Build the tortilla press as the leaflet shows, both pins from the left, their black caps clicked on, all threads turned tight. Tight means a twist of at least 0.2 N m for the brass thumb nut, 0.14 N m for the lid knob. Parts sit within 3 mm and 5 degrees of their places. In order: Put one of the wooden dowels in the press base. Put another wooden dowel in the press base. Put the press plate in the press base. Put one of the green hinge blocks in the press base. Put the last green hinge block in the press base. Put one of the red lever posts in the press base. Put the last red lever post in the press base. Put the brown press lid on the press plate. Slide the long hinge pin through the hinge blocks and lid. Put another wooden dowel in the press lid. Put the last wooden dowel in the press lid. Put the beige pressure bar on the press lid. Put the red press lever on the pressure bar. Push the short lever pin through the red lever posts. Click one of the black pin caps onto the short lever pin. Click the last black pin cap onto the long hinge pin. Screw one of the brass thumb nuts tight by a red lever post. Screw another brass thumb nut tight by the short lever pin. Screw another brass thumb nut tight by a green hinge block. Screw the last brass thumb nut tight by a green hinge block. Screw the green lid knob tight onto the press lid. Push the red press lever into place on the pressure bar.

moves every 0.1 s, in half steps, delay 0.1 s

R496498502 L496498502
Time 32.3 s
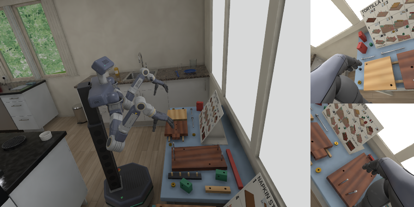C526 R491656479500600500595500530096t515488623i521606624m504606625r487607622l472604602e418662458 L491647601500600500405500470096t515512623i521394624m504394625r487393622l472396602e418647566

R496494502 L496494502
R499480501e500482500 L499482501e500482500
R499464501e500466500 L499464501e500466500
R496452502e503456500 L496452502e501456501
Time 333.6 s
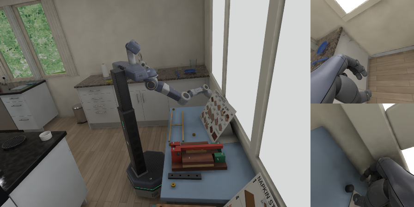C526 R622712618503594466600495495019t515523624i515570625m506544574r490540566l479539560e537658581 L472663750500600500407500463030t515476624i524431626m506430625r490460566l479461560e380649729

hold
R499514499
R499530499t500504500i500497500
R497534497t500505500i500496500
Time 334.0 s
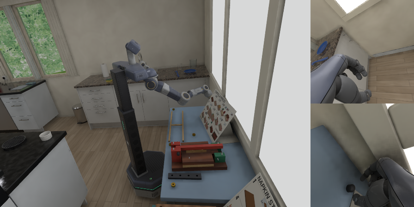C526 R622715618503594466600495495018t515524624i515570625m506544574r490540566l479539560e537659582 L472663750500600500407500463030t515476624i524431626m506430625r490460566l479461560e380649729

R497530497i500496500
R499518499t500504500i500496500
Rt500504500i500496500
Ri500496500
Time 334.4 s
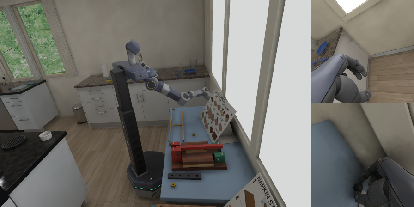C526 R622719618503594465600495495011t515529624i516566625m506544574r490540566l479539560e536660583 L472663750500600500407500463030t515476624i524431626m506430625r490460566l479461560e380649729

Rt500503500i500495500
Rt500504500i500495500
Rt500502499i500498499
Rt501507498i501493498m500500499r500500498l500501498
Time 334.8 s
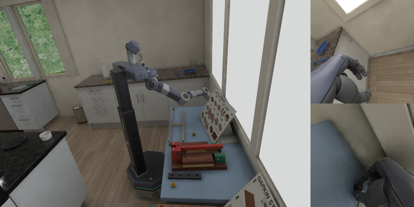C526 R622719618503594466600495495007t515531625i515562626m506544574r490540566l479539560e536660583 L472663750500600500407500463030t515476624i524431626m506430625r490460566l479461560e380649729

Rt501512496i502488496m500500497r500500497l501500497
Rt501514496i502487496l501501497
R499496499t501514496i502487496m500500497r500500497l501501497
R499480499m500500497r500500497
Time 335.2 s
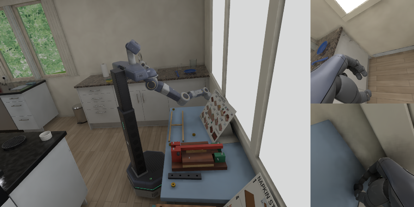C526 R622719618503594466600495495006t515532624i516561625m506544571r490540563l479539557e536660583 L472663750500600500407500463030t515476624i524431626m506430625r490460566l479461560e380649729

R499464499m500500497l500500498
R498458496m500500497r500500497l500500498
R499462499
R499478499i502486495m500500497r500501497l500501498
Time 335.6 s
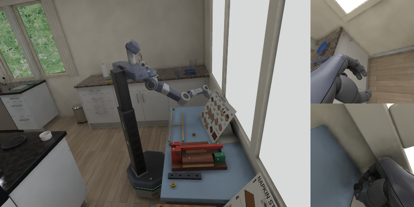C526 R622711618503594466600495495006t515532624i516561625m507544568r490540560l479540554e537658581 L472663750500600500407500463030t515476624i524431626m506430625r490460566l479461560e380649729

hold
hold
Rm500500497r500501498l500501498
R499494499 L501500499497498500500
R499476499 L520510497489492500500
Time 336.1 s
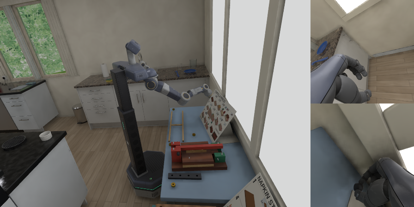C526 R622711618503594466600495495006t515532624i515561625m507544565r490541557l478541552e537658581 L472663750500600500407500463030t515476624i524431626m506430625r490460566l479461560e380649729

R500456503504500501500i502487496m500501499r499501499 L540522496477484501500
R506436514513498507500e518472498 L559534496465476502500
R512420525523498514500e526458505 L573542495456470502500
R513412529527498518500e527450512 L578546494455468501500
